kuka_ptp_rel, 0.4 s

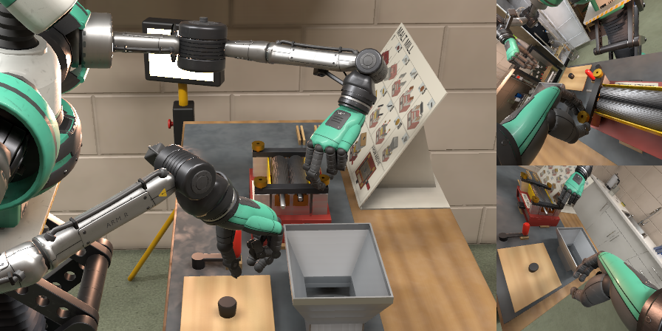R joints -24 82 41 132 88 -63 3, 414 -269 203, 0 0 -100, 82 57 0, 18, tips 15 31 124, 23 63 125, 6 64 125, -10 40 66, -21 39 60. L joints 93 11 -78 37 114 -102 -106, 572 67 149, 0 -2 -100, 71 70 -1, 24, tips 19 -27 124, 23 -65 125, 6 -66 125, -10 -43 56, -22 -42 51. Torso joints 214. Base. Camera 386 -1152 858, 3 87 -49, 100 -4 0

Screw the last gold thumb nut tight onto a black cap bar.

R: PTP_REL {A1 -0.06, A2 0.17, A3 -0.11, A4 0.16, A5 -0.19, A6 0.14, A7 0.29}
R: GRIP(18.3)
L: PTP_REL {A1 -0.58, A2 6.22, A3 -1.41, A4 9.53, A5 2.93, A6 7.59, A7 10.44}
L: GRIP(31.4)
L: SET_thumb({thumb_x -2.0, thumb_y 1.9, thumb_z 0.0})
L: SET_index({index_x 0.1, index_y -4.0, index_z 0.0})
L: SET_middle({middle_x 1.0, middle_y -1.9, middle_z 0.0})
L: SET_ring({ring_x 0.1, ring_y 1.7, ring_z 5.5})
L: SET_little({little_x 0.7, little_y 1.8, little_z 5.1})
